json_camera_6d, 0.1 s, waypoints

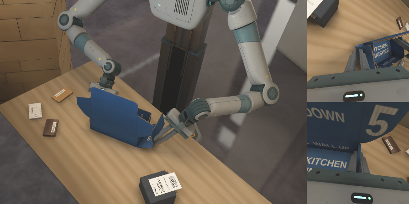R -279 85 1566, -34 94 4, -92 -34 18, 9. L 23 164 1477, -62 53 58, -71 -70 -12, 13. Base. Camera 1262, 10 -68 -72
{"right": {"position": [-0.279, 0.085, 1.566], "rotation": [-0.186, -0.021, -0.982, -0.922, -0.341, 0.182], "gripper": 0.009}, "left": {"position": [0.023, 0.164, 1.477], "rotation": [-0.343, 0.483, -0.806, -0.708, -0.697, -0.117], "gripper": 0.013}, "base": [0.000, 0.000, 0.000]}

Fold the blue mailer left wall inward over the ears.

{"right": {"position": [-0.279, 0.085, 1.566], "rotation": [-0.192, -0.024, -0.981, -0.921, -0.340, 0.189], "gripper": 0.000}, "left": {"position": [-0.006, 0.148, 1.474], "rotation": [-0.342, 0.475, -0.811, -0.704, -0.701, -0.113], "gripper": 0.039}, "base": [0.000, 0.000, 0.000]}
